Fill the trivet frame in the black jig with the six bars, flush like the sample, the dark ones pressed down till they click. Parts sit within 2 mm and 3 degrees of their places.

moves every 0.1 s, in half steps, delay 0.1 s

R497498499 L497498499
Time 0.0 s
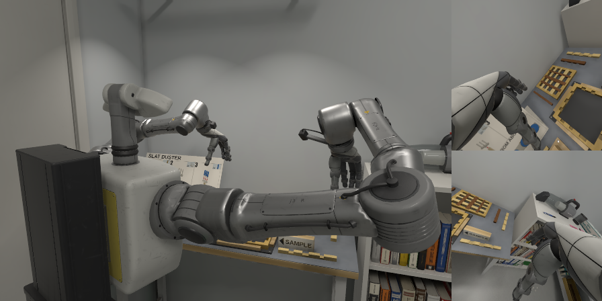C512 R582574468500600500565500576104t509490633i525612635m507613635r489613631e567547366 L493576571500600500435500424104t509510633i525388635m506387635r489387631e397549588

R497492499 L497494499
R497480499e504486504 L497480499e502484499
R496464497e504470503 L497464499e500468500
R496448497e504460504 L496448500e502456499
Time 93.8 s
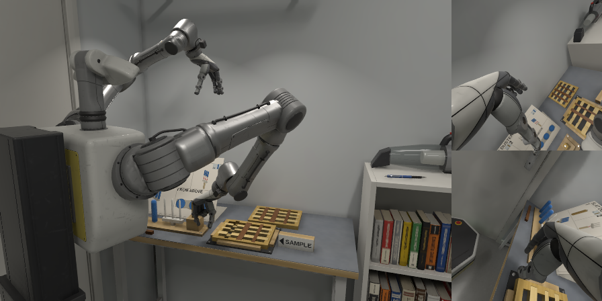C512 R477630537500600500415500552019t515526634i516575635m507547580r489544572e541519479 L485504566499600500435499424104t509510633i525388635m506387635r489387631e393489579

R399506535503558501500e498610532 L499486498
R396506539504560503500e479614547
R395506537505560502500
R394504538505558502500
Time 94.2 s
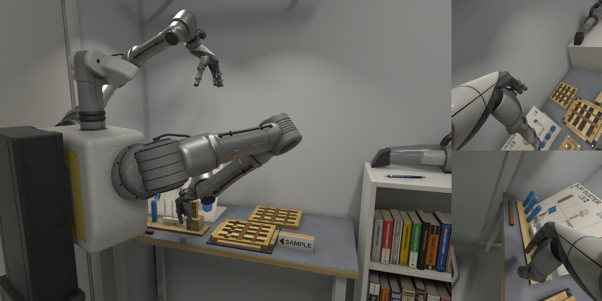C512 R458632544500600500442500581019t515526634i516575635m507547580r489544572e540538486 L485499566500600500435500424104t509510633i525388635m506387635r489387631e393486576

R393506536504556500500e414578579
R394506538504558500500e394566583
R394506538504558500500e382562577 L499498498
R395506537504560500500e370556570
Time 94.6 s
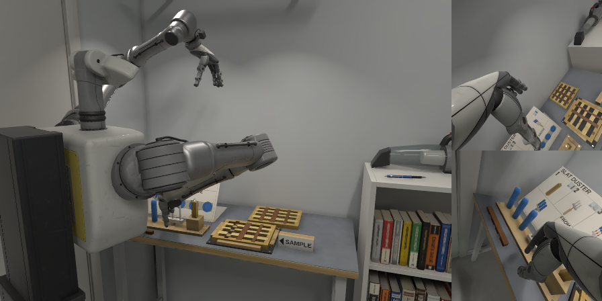C512 R437634552500600501478499598019t515526634i516575635m507547580r489544572e523554502 L485499566500600500435500424104t509510633i525388635m506387635r489387631e393486576

R401510534504558500500e366552558
R406512532504556500500e366552545
R425516524504544500500e389544529
R448518517504532500500 L502498495
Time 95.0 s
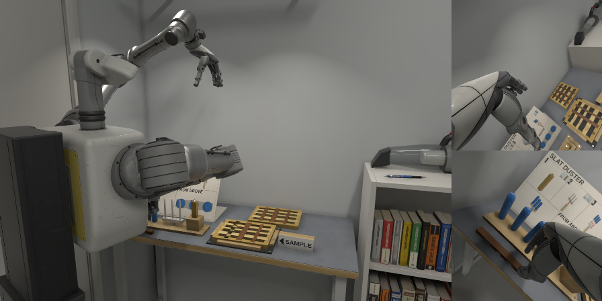C512 R417637560500600501518499598019t515526634i516575635m507547580r489544572e497565514 L485499566500600500435500424104t509510633i525388635m506387635r489387631e393486576

R473516509504518500500
hold
R497500499
hold
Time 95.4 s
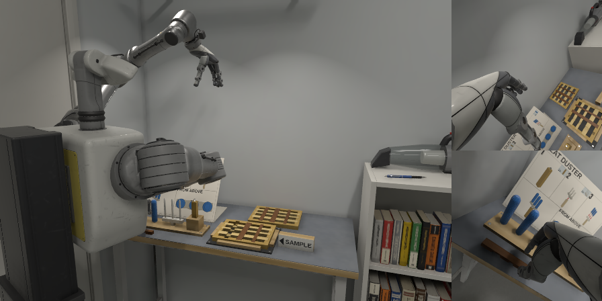C512 R410640562501600503533497594019t515526634i516575635m507547580r489544572e486570516 L485499566500600500435500424104t509510633i525388635m506387635r489387631e393486576

hold
hold
hold
hold
